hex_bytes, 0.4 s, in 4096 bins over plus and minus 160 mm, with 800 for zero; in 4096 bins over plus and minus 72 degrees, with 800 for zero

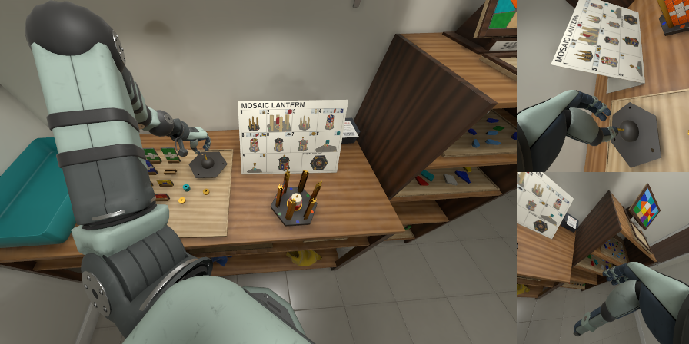R 403 262 82, 0 100 1, 55 -1 84, 81, tips 13 -10 103, 18 89 104, 3 90 105, -11 90 102. L -209 517 496, -9 99 6, -69 -2 -72, 19, tips 12 -23 105, 20 -55 105, 6 -55 105, -8 -34 55. Base. Head 33 53. Camera 684, 0 80 60, 100 0 0

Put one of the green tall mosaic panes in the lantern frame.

8048007FF80080080000080080080080080080080080080080080080043A9499897CF8145CCC1E800800800800800800800800800800800800800800800800800
